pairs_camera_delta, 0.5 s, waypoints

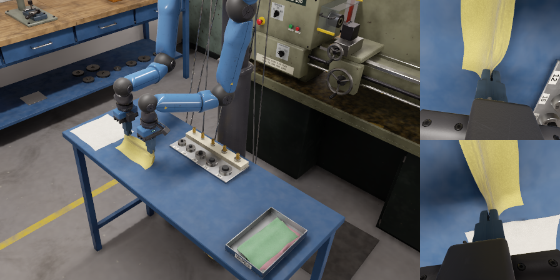R -359 -36 1837, -3 80 60, -73 39 -56, 2. L -244 38 1743, -3 80 60, 73 -39 56, 2. Base. Camera 1141, 3 -80 -59

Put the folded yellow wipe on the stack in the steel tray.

R: position x=-17 y=-19 z=-55 rotation rx=-0.2 ry=-7.3 rz=-3.3 grip=-2 | L: position x=-1 y=-29 z=-41 rotation rx=-0.4 ry=-7.7 rz=-3.7 grip=-2 | base forward=+0 left=+0 turn_left=+0.0
